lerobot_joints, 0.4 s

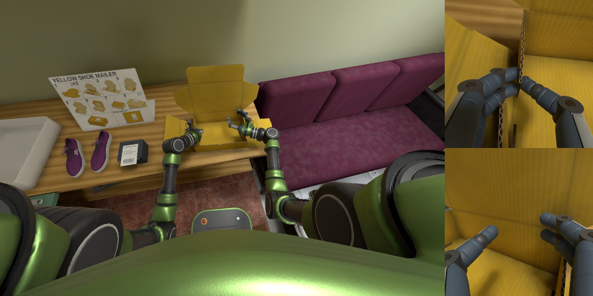R joints 9 5 84 88 -79 -2, 663 -111 105, 87 50 -2, 50 -87 3, 52, tips 0 -35 145, 12 34 146, -12 35 147. L joints -7 -6 111 40 -57 73, 609 114 62, 77 3 -64, 4 -100 0, 0, tips 0 8 144, 12 -6 146, -12 -6 147. Torso joints 588. Base. Camera 119 -4 776, 45 -4 -89, -8 -100 0
{"right_j1.pos": 8.8, "right_j2.pos": 5.4, "right_j3.pos": 83.7, "right_j4.pos": 88.2, "right_j5.pos": -78.6, "right_j6.pos": -1.9, "right_grip.pos": 42, "right_thumb_x.pos": 0.0, "right_thumb_y.pos": -35.0, "right_thumb_z.pos": 145.5, "right_index_x.pos": 11.5, "right_index_y.pos": 34.0, "right_index_z.pos": 146.4, "right_middle_x.pos": -11.5, "right_middle_y.pos": 35.0, "right_middle_z.pos": 147.0, "left_j1.pos": -7.1, "left_j2.pos": -5.6, "left_j3.pos": 111.1, "left_j4.pos": 39.9, "left_j5.pos": -57.3, "left_j6.pos": 72.7, "left_grip.pos": 0, "left_thumb_x.pos": 0.0, "left_thumb_y.pos": 7.7, "left_thumb_z.pos": 143.9, "left_index_x.pos": 11.5, "left_index_y.pos": -6.4, "left_index_z.pos": 145.8, "left_middle_x.pos": -11.5, "left_middle_y.pos": -6.3, "left_middle_z.pos": 146.6, "t1.pos": 587.8, "forward.pos": 0.0, "left.pos": 0.0, "turn_left.pos": 0.0}

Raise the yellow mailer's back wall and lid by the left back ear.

{"right_j1.pos": 8.9, "right_j2.pos": 6.0, "right_j3.pos": 80.7, "right_j4.pos": 90.5, "right_j5.pos": -79.3, "right_j6.pos": -4.2, "right_grip.pos": 42, "right_thumb_x.pos": 0.0, "right_thumb_y.pos": -35.0, "right_thumb_z.pos": 145.4, "right_index_x.pos": 11.5, "right_index_y.pos": 33.9, "right_index_z.pos": 146.7, "right_middle_x.pos": -11.5, "right_middle_y.pos": 36.0, "right_middle_z.pos": 147.2, "left_j1.pos": -7.0, "left_j2.pos": -5.4, "left_j3.pos": 111.1, "left_j4.pos": 39.9, "left_j5.pos": -57.6, "left_j6.pos": 72.9, "left_grip.pos": 0, "left_thumb_x.pos": 0.0, "left_thumb_y.pos": -11.3, "left_thumb_z.pos": 133.8, "left_index_x.pos": 11.5, "left_index_y.pos": 8.8, "left_index_z.pos": 139.3, "left_middle_x.pos": -11.5, "left_middle_y.pos": 15.7, "left_middle_z.pos": 133.6, "t1.pos": 587.1, "forward.pos": 0.0, "left.pos": 0.0, "turn_left.pos": 0.0}
